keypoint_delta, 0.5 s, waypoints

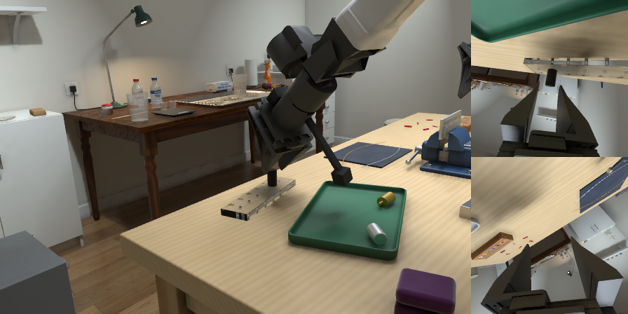R 557 148 946, -55 71 44, -81 -30 -51, 75. L 61 216 681, -40 68 61, -83 0 -55, 36. Camera 1115, -1 27 96, 100 5 0

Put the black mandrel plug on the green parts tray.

L500513500499500499499500500
